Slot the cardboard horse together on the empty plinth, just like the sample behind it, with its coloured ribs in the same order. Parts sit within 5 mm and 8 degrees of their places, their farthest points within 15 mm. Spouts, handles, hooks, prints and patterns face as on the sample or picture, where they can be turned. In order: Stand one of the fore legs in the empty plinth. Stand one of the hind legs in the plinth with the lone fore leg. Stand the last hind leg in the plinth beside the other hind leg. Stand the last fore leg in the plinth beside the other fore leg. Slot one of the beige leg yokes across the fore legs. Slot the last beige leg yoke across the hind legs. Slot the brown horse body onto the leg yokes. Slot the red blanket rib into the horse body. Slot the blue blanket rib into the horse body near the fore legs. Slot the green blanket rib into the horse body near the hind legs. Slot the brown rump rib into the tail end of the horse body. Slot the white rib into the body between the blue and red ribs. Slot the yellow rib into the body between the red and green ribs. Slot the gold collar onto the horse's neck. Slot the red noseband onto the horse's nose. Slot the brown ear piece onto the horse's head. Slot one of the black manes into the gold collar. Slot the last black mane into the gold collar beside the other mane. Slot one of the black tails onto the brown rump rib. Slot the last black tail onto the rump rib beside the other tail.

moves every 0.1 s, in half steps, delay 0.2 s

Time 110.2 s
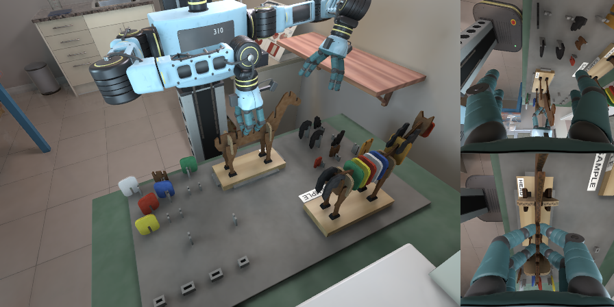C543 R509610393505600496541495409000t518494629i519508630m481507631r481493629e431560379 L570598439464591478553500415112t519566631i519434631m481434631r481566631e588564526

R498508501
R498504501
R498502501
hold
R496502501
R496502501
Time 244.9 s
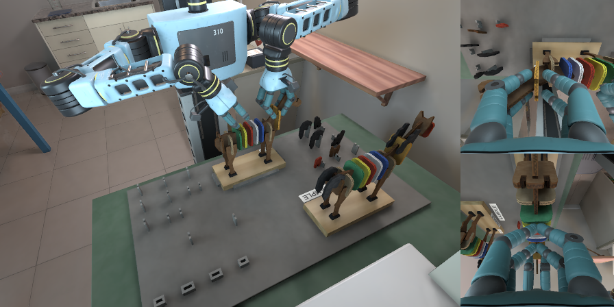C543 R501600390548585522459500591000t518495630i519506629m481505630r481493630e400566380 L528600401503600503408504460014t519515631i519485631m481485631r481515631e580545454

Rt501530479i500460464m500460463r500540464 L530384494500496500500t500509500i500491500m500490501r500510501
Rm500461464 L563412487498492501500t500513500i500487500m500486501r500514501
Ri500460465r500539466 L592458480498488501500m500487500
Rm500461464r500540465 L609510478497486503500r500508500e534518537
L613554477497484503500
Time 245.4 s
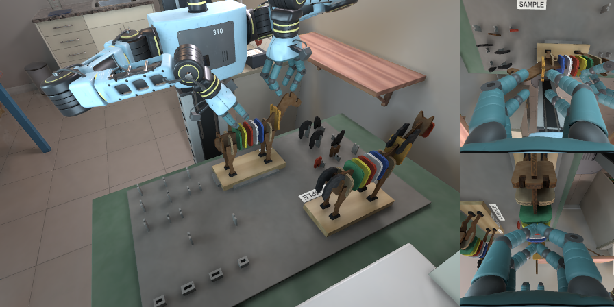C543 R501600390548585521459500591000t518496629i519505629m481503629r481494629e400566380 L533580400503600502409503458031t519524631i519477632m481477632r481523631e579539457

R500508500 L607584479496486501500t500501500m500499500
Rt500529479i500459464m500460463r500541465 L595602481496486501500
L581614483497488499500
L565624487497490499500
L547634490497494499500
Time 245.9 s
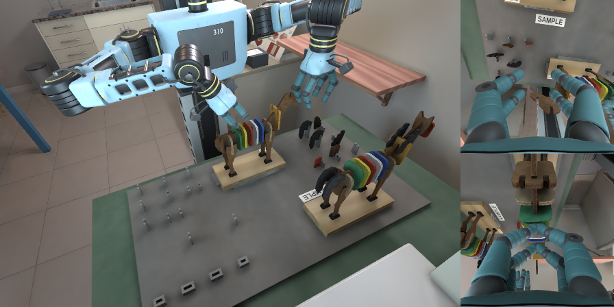C543 R501600390548585521459500591000t518496629i519505629m481503629r481494629e399566380 L554592396500600501414501450040t519528631i519472632m481471631r481529631e585545464

L532638494e511548503
L518642498498498501500
L508640499
L503630501
L498614501
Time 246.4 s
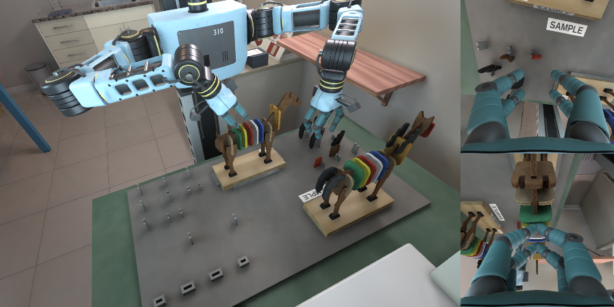C543 R501600390548585521460500591000t518496629i519505629m481503630r481494630e399566380 L562618394500600500416500446040t519528631i519472632m481472631r481529631e589555465

L496588501
L496562501
hold
L498516501
hold
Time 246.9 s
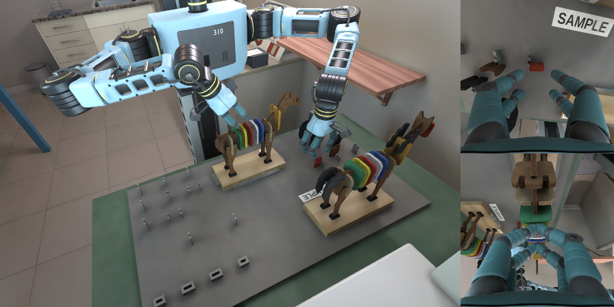C543 R501600390548585521460500591000t518496629i519505629m481503630r481494630e400566380 L563637394500600500416500446040t519528631i519472632m481472631r481529631e589563464

hold
hold
L499512503500502500500
L501524504501502502500
L501532504
L501530502
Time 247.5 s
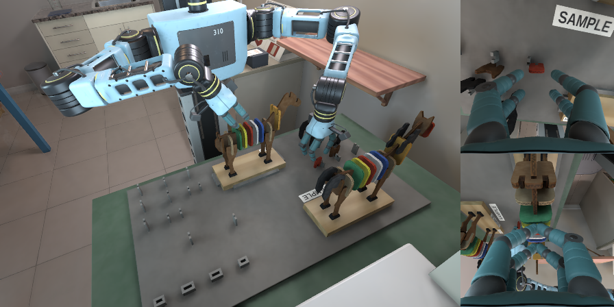C543 R501600390548585521459500591000t518496629i519505629m481503630r481494630e400566380 L562638394500600500416500446040t519528631i519472632m481472631r481529631e589564463

L499522503500502500500
hold
L498504501
Lt500495500i500506500m500505500r500495500
hold
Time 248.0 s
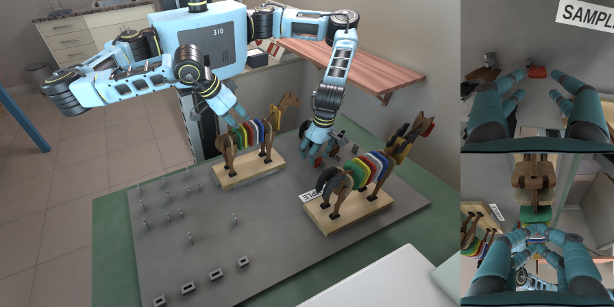C543 R501600390548585521459500591000t518496629i519505629m481503630r481494630e400566380 L563644395499600500415499447040t519528631i519472632m481472631r481529631e589566463

Lt500495500m500505500r500495500
Lt500495500i500506500m500505500r500494500
Lt500495500i500506500m500505500r500495500
Lt500495500i500506500m500505500r500495500
Lt500499500i500501500m500505500r500494500
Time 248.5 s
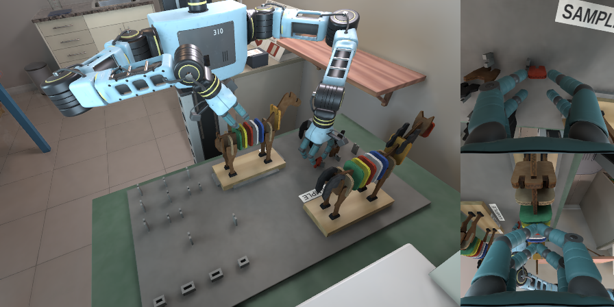C543 R501600390548585521459500591000t518496629i519505629m481503630r481494630e400566380 L563644395499600500415499448029t519523631i519478631m481477631r481523631e589566463

Li500501499m500505500r500495500
Lm500505500r500495500
Lm500505500r500495500
Lm500505500r500495500
Lm500505500r500495500
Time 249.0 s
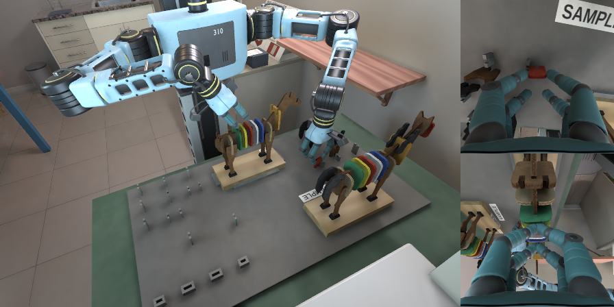C543 R501600390548585521459500591000t518496629i519505629m481503630r481494630e400566380 L563644395499600500415499448026t519521632i519479632m481484631r481516631e589566463

Lm500505500r500495500
Lm500505500r500495500
Lm500505500r500494500
Lm500505500r500495500
Lt500486495i500519493m500517491r500483491
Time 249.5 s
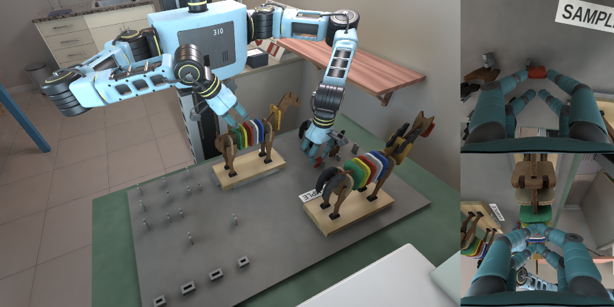C543 R501600390548585521459500591000t518496629i519505629m481503630r481494630e400566380 L563644395499600500415499448026t519521632i519479631m481491631r481509631e589566463

Lt500474488i500536480m500532477r500468476
Lt500466480i500547466m500541461r500459461
Lt500468481m500539463
Lt500469482m500539463r500461463
Lt500470483m500539464
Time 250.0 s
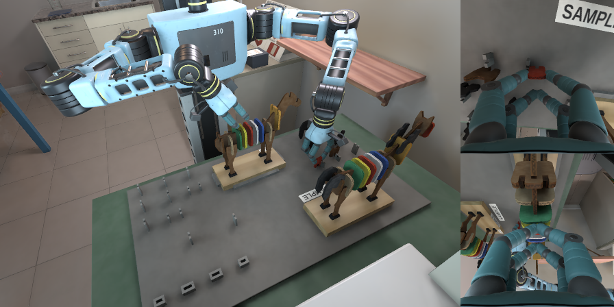C543 R501600390548585521459500591000t518496629i519505629m481503630r481494630e400566380 L563644394499600500415499448021t519518630i519480631m481495630r481504630e589566463

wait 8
L500484500
L500464500
L500436500
L499414503e503460509
L498398501e503458509
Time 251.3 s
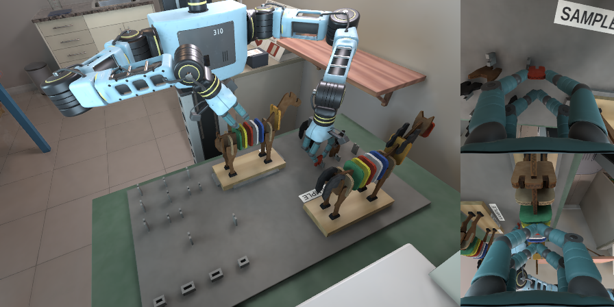C543 R501600390548585522459500591000t518496629i519505629m481503630r481494630e400566380 L563641394499600500415499448021t519517630i519480631m481495630r481504630e589565463

L499392503e501456508
L497388503502504499500
L496388506502512499500
L492386509502522499500
L491390511500532500500
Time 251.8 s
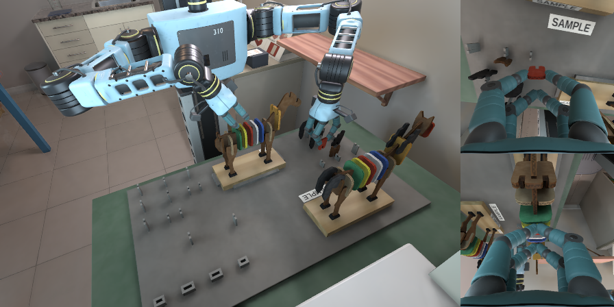C543 R501600390548585522459500591000t518496629i519505629m481503630r481494630e399566380 L563621395499600500414499448021t519517630i519480631m481495630r481504630e590558466

L488400515500540500500
L486414515500546500500
L486428515501548497500
L486438515501550497500
L486444515501550497500
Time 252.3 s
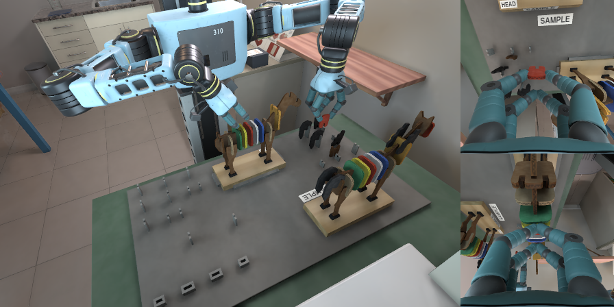C543 R501600390548585522459500591000t518496629i519505629m481503630r481494630e400566380 L561601397500600499405499470021t519517630i519480631m481495630r481504630e589551468

L485450518500552500500t500470484i500547465
L485454518500552500500e498482507
L485460518500552500500
L485462518499552498500
L487464517499552498500
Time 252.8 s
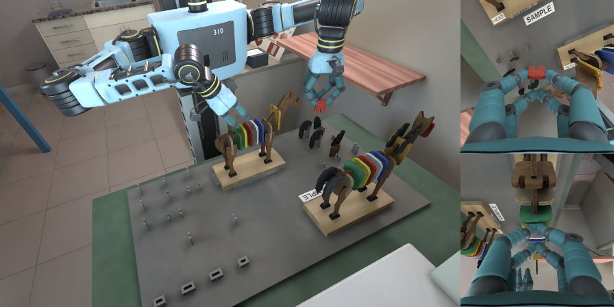C543 R501600390548585522459500591000t518496629i519505629m481503630r481494630e400566380 L558591400500600499400500504021t519517630i519480631m481495630r481504630e589548469

L487466517499552498500
L485468518500552500500
L485468518500552500500
L485470518500552500500
L487472517499550498500
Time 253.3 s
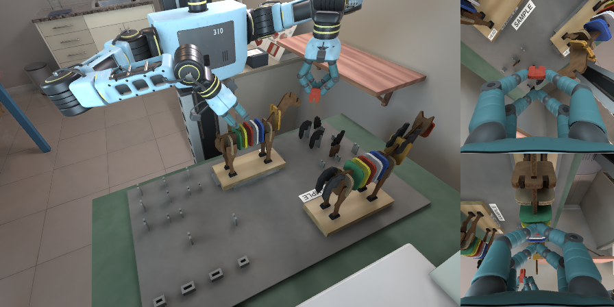C543 R501600390548585522459500591000t518496629i519505629m481503630r481494630e400566380 L555584403501600498408501538021t519517630i519480631m481495630r481504630e589546470

L485472518499550498500
L485476518500552500500
L485478518500552500500
L487484517500552500500e500494506
L487488517500552500500
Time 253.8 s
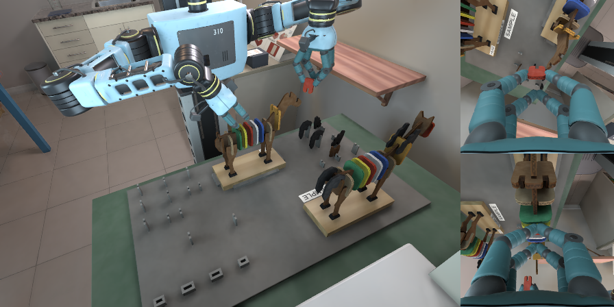C543 R501600390548585522459500591000t518496629i519505629m481503630r481494630e400566380 L553579407501600498426502568021t519517630i519480631m481495630r481504630e589545471

L487502517500550500500
L486516515498548501500
L489530512498536501500
L494536506500522500500
L497530503t500471485i500547464
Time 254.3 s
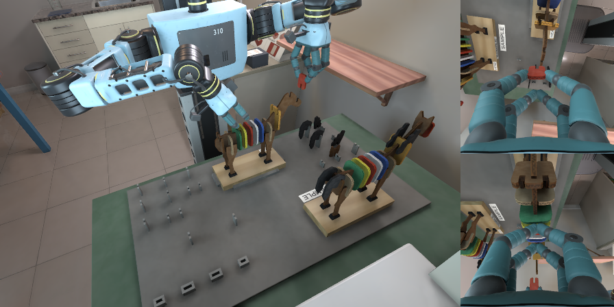C543 R501600390548585522459500591000t518496629i519505629m481503630r481494630e400566380 L550579410500600497453503588021t519517630i519480631m481495630r481504630e590545473

hold
hold
hold
hold
L492502503502500499500
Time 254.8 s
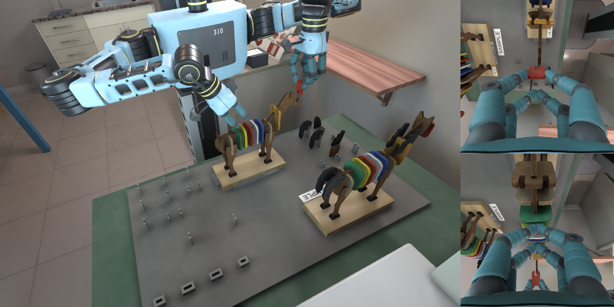C543 R501600390548585521459500591000t518496629i519505629m481503630r481494630e400566380 L550583410500600497459503591021t519517630i519481631m481495630r481504630e590547474

L489504506503502497500
hold
hold
hold
L498500501
hold
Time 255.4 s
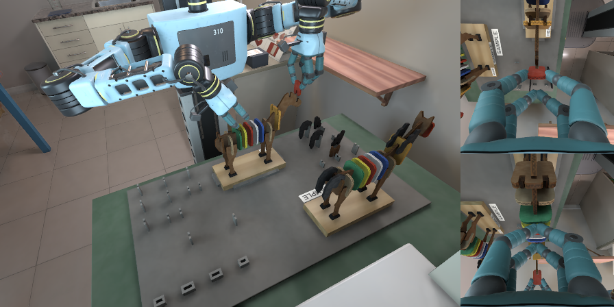C543 R501600390548585521459500591000t518496629i519505629m481503630r481494630e400566380 L549584411501600498460502592021t519517630i519481631m481495630r481504630e590547473

hold
L500502500
L500506500498498501500i500547463
L499510498
L498512501
L498514501
L498514501
L498514501
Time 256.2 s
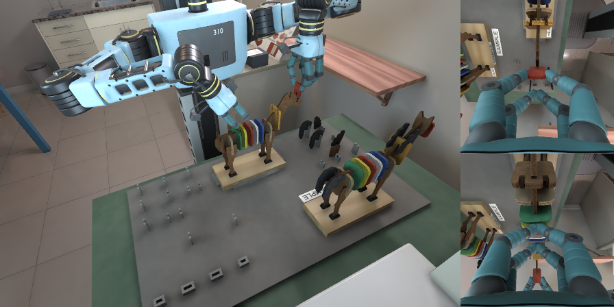C543 R501600390548585521459500591000t518496629i519505629m481503630r481494630e400566380 L549585411501600498459502591021t519518630i519481631m481495630r481504630e590548473

L498516501
L500516500
L500516500
L500514500
L498516501
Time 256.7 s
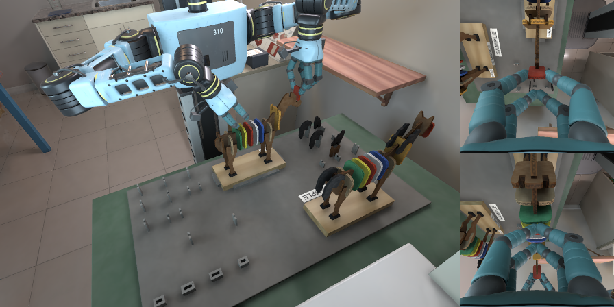C543 R501600390548585521459500591000t518496629i519505629m481503630r481494630e400566380 L549588411501600498459502591021t519518630i519481631m481495630r481504630e591549473

R500508500 L498518501
L498522501
L500518500
L498516501
L500516500
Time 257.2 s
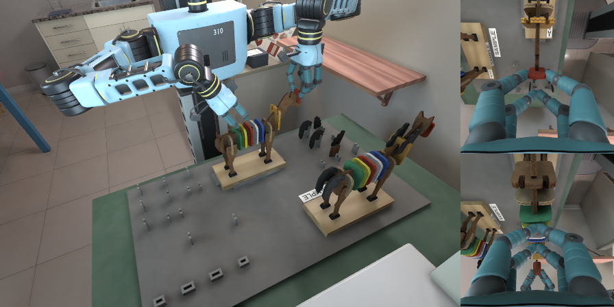C543 R501600390548585521459500591000t518496629i519505629m481503630r481494630e400566380 L549591411500600498459502591021t519518630i519481631m481495630r481504630e591550473

L498516501
L500516500
L498516501
L500516500
L500518500
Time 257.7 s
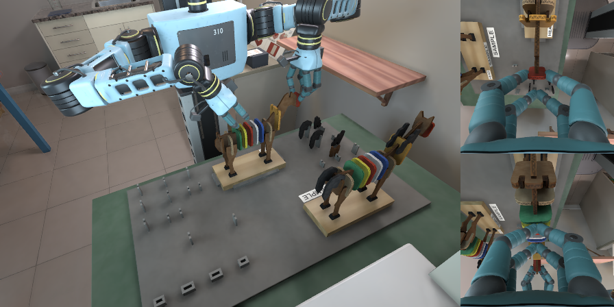C543 R501600390548585521459500591000t518496629i519505629m481503630r481494630e400566380 L549594411501600498459502591021t519518630i519481631m481495630r481504630e591551474

L499518498
L499518498
R499500498 L499500498500500500500
L499498498502500499500t500468482i500545468
hold
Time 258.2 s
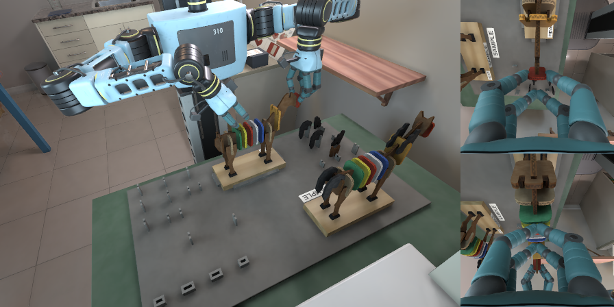C543 R501600390548585521459500591000t518496629i519505629m481503630r481494630e400566380 L549595411500600497459503591020t518518630i519481630m481495630r481504630e592552474

L498500501
R499502503
hold
L498498501500500500500
Ri500460464m500460463r500540464
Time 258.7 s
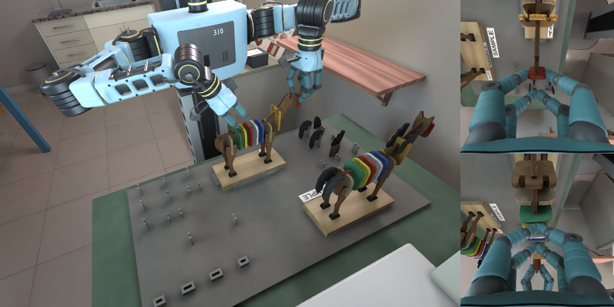C543 R501600390548585522459500591000t518496629i519505629m481503630r481494630e400566380 L549594411500600498459502591021t518518630i519481631m481495630r481504630e592552474

Rt501528480m500461463r500539464 L498500501
Ri500461464m500462463r500538464
Rt500527480i500462464 L498498501
Rt500526479m500463463r500537464
Rt500525479i500463464m500464463r500536464 Lm500538464r500462463
Ri500464464 Lm500537464r500463463
Rt500524480m500465463r500535465 Li500546467
Rt500520485i500470473m500470472r500530473 L499502503t500481492i500529486m500522483r500477483
Rt500489503i500510503m500509503r500490503 L499504503t500498499i500503499m500499499r500501499
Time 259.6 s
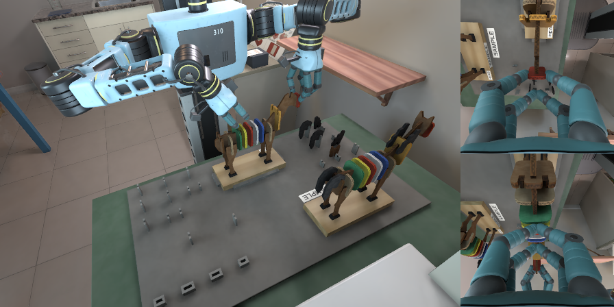C543 R502600390548585522459500591000t518496628i519504628m481503628r481494628e400566380 L549594410500600498459502591021t518518630i519481631m481495630r481504630e592552474

Rt500489504 L499504503501500497500t500502500i500498500m500494501r500506501
Rt500489504i500510504m500510504r500490504 Lt500504500i500497500m500492501r500508501
Rm500506502r500494502 Lt500509500i500492500m500483501r500517501
Rt500496502i500503502m500502501r500498501 L498502501t500515501i500487500m500478501r500522501
Rt500498501i500500501m500499500r500501500 Lt500509501i500490500m500482501
Rt501499499i500496497m500496497r500504497 Lt500502501i500498500
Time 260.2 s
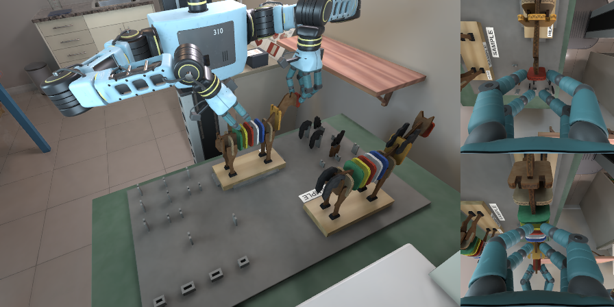C543 R501600390548585521459500591010t518487630i519513631m481512631r481485631e400566380 L549594411501600498459502591030t518522630i519477631m481487630r481512630e591552474

Rt501512493i500476486m500477486r500524487 Lt500497500i500503500m500496500r500504500
Rt501523485i500462471m500463471r500537472
Rt500522487i500467475m500468475r500533476
Ri500473480 Li500501500m500501500
Rt500519490i500473479m500470477r500530478 Lr500499500
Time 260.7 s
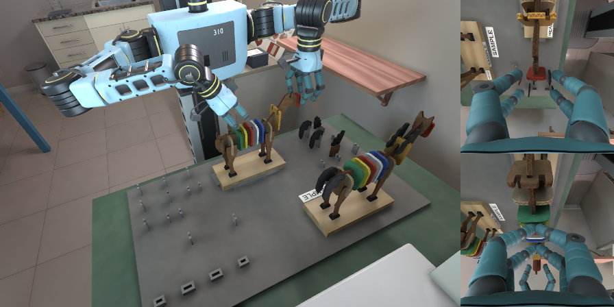C543 R502600390548585522459500591000t519492626i519503626m481504626r481494627e400566380 L549594410501600498459502591042t518529631i519471631m481470631r481530631e591552473

Rt500520489i500472478m500469476r500531476
Rt500520488i500471476m500468474r500532475 Lm500501500
Rt500521487i500470475m500468473r500533474 Lr500499500
Rt500522487i500469474m500466472r500535473
Rt500520488i500471476m500469474r500532475
Rt500514492i500478484m500475482r500525482
Rt500508496i500485491m500483489r500518489
Rt500502499i500494496m500491495r500509495
Rt500496502i500503501m500501500r500500499
Rt500491503i500510503m500508502r500493502
Rt500492503i500509503m500507502r500493502
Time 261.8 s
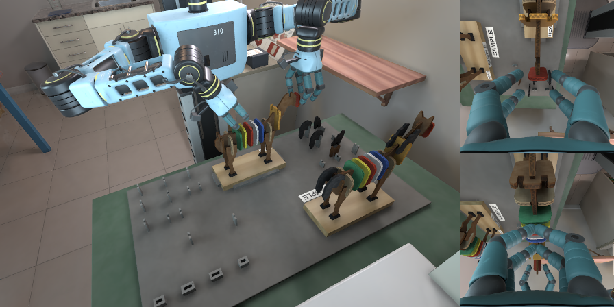C543 R502600390548585522459500591000t519492627i519503626m481504627r481493627e400566380 L549594410501600498459502591041t518529631i519471631m481471631r481529631e591552474

Rt500499500i500499499m500498498r500502498
Rt500515493i500477487m500477486r500523487
Rt500526484i500463471m500464470r500537471
Rt500523485i500468473m500468472r500533473
Rt500517489i500476481m500474479r500527479
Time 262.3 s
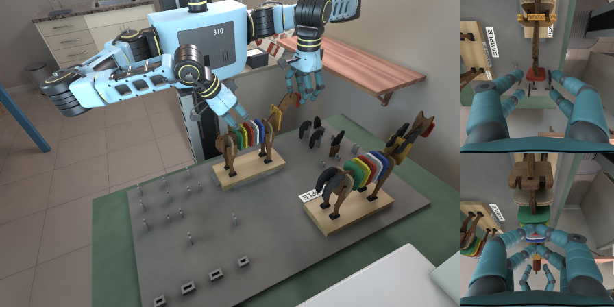C543 R502600390548585522459500591000t519492627i519503625m481504626r481493626e400566380 L549594410501600498459502591041t518529631i519471631m481471631r481529631e591552473

Rt500511494i500484489m500482487r500519487
Rt500505498i500492495m500490493r500511493
Rt500498501i500501500m500498499r500502499
Rt500492503i500510504m500507503r500492503
Rt500491504i500511505m500509504r500491504
Rt500495502i500506503m500504502r500496502
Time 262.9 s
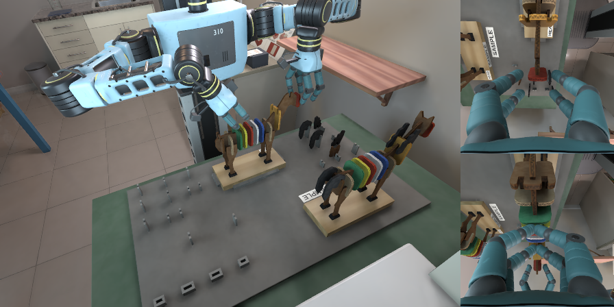C543 R502600390548585522459500591000t519491627i519503625m481504626r481493626e400566380 L549594410501600498459502591041t518529631i519471631m481471631r481529631e591552474

Rt500511495i500483490m500483490r500518490
Rt500524485i500466473m500466473r500535473
Rt500526483i500464470m500465470r500536470
Rt500517490i500476482m500474480r500527480
Rt500511494i500484489m500481487r500519487
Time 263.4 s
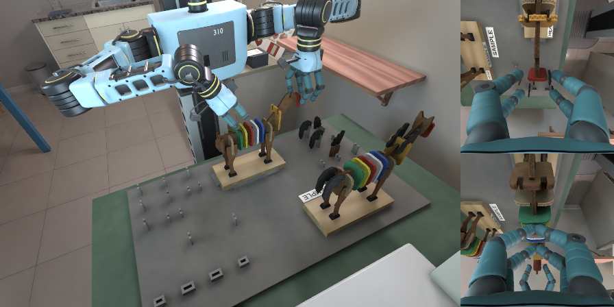C543 R502600390548585522459500591000t518492626i519502624m481504625r481493626e400566380 L549594410501600498459502591041t518529631i519471631m481471631r481529631e591552473

Rt500505498i500492495m500489493r500511493
Rt500498501i500501500m500498499r500502499
Rt500492503i500510504m500507503r500493503
Rt500491504i500512505m500510504r500491504
Rt500495502i500507503m500505502r500496502
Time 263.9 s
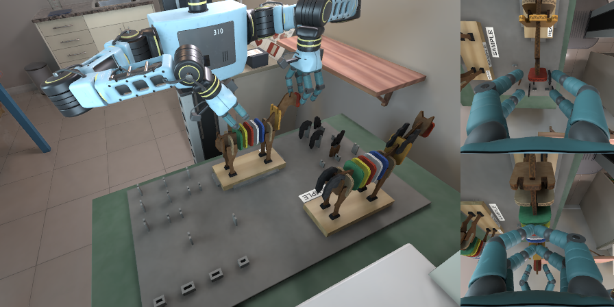C543 R502600390548585522459500591000t518491627i519502624m481504625r481493626e400566380 L549594411501600498459502591041t518529631i519471631m481471631r481529631e591552474

Rt500511495i500484491m500483490r500517490
Rt500524486i500466475m500466474r500535474
Rt500526484i500464471m500465471r500536471
Rt500519488i500474479m500471477r500530477
Rt500513493i500482487m500479485r500523485
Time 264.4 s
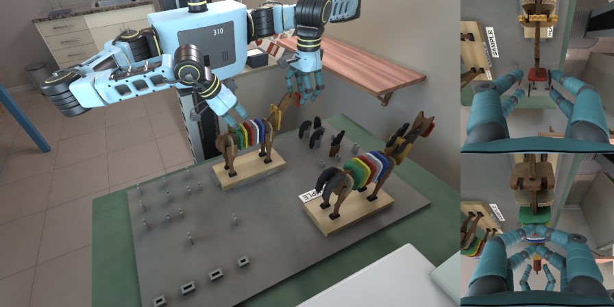C543 R502600390548585522459500591000t518492626i519502624m481504625r481493625e400566380 L549594410501600498459502591041t518529631i519471631m481471631r481529631e591552473

Rt500507496i500489493m500486491r500515491
Rt500501500i500498499m500494497r500507497
Rt500495502i500506503m500503502r500498501 L499496503t500502500i500498500m500498500r500502500
Rt500490504i500514506m500510505r500490504 L499480503
R499502503i500512505m500510504 L499460503498498501500
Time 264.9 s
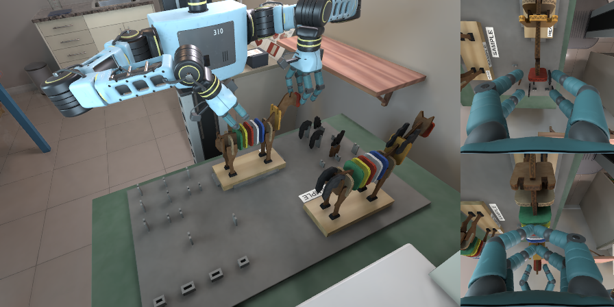C543 R502600390548585522459500591000t518490627i519502624m481504625r481493626e400566380 L549594410501600498459502591041t518529631i519471631m481471631r481529631e591552474

R499506503t500501500i500499500m500497499r500503499 L501436502500490500500
Rt500517492i500476485m500475484r500525485 L504422499500480500500
Rt500527483i500461469m500461468r500539469 L508426497500468500500
Rt501523485i500468473m500468472r500532473 L511440496500458500500
Rt501517490i500475481m500474478r500527479 L511458496500452500500
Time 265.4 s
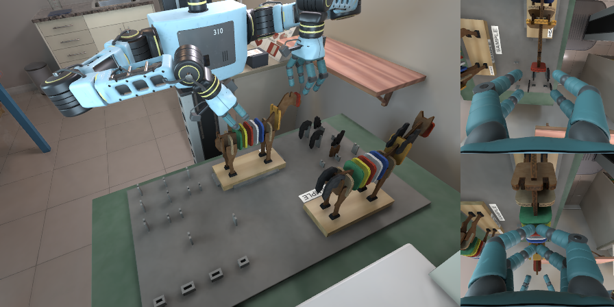C543 R501601390548585521459500591000t518492626i519503624m481504625r481493626e399566380 L549585410501600498454502589045t518531631i519470631m481469631r481530631e591549473

Rt501511494i500483488m500481486r500520486 L511472496500448500500
Rt500505498i500490495m500488493r500512493 L511486496500448500500
Rt500499501i500499500m500497498r500504498 L513496496500446500500e499492504
Rt500493504i500508504m500506503r500494503 L513504496500446500500e499492504
Rt500490504i500512505m500511504r500490504 L513508496500446500500
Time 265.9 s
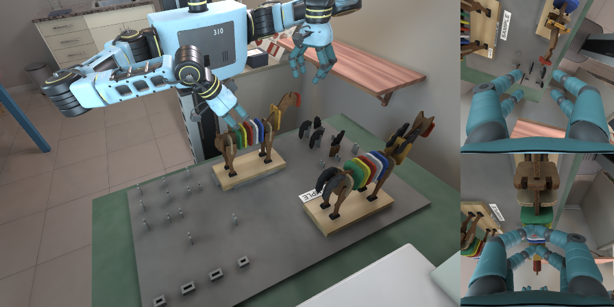C543 R502601390548585521459500591000t518492626i519502624m481504625r481493625e400566380 L552578409501600498428502569045t518531631i519470631m481469631r481530631e590546472

Rt500497502i500502501m500501500r500500499 L513512496500446500500
Rt500511494i500481487m500480486r500521487 L513514496500446500500
R500506500t500524485i500465471m500464470r500537471 L513516496500446500500
Ri500468473m500468473r500532474 L514518497500448500500
Rt501520488i500472478m500469476r500531476 L514518497498448501500
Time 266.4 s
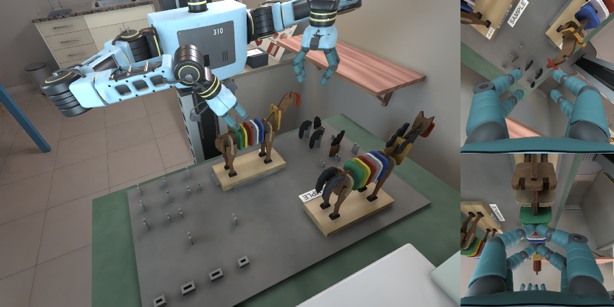C543 R501601390548585521459500591000t518492626i519503624m481504624r481494625e399566380 L555580408501600499408502538045t518531631i519470631m481469631r481530631e590545473

Rt501520488 L512518498498448501500
Rt501521488i500472479m500469476r500532476 L513518496498446501500
Rm500468475 L513518496500446500500
Ri500471478r500533475 L513518496500446500500
Ri500472477r500532474 L513518496500446500500e501500502
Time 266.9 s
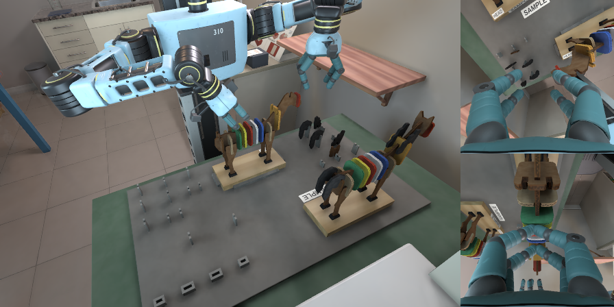C543 R502601390548585521459500591000t519492626i519501624m481503625r481494625e399566380 L558584407501600499400501503045t518531631i519470631m481469631r481530631e590546474

Rt500516491i500478484m500475481r500526481 L511518496500446500500e501500504
Rt500510495i500486490m500482487r500519488 L511518496500446500500e501500502
Rt500504499i500494496m500490494r500511494 L511518496500446500500e501502502
Rt500498502i500503501m500499499r500501499 L513520496500446500500
Rt500491504i500511505m500508503r500492503 L513518496498448501500
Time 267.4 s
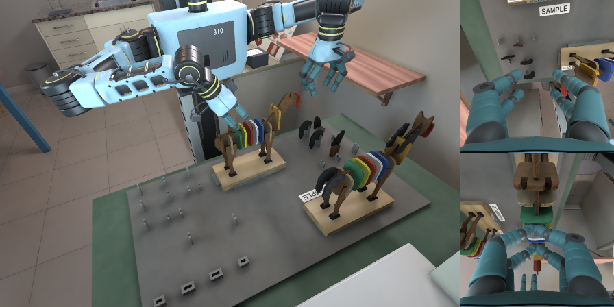C543 R502601390548585521459500591000t518492626i519502624m481504626r481494626e399566380 L560587406501600500406501467045t518531631i519470631m481469631r481530631e591547475

Rt500497501i500502501m500499499r500501499 L513518496500448500500
Rt501510494i500483488m500482486r500519487 L513518496500448500500
Rt501522485i500468472m500466470r500534471 L513520496499446498500
Ri500470474m500468472r500532473 L513520496499446498500
Rt500520488i500472477m500469475r500532475 L513518496497446499500
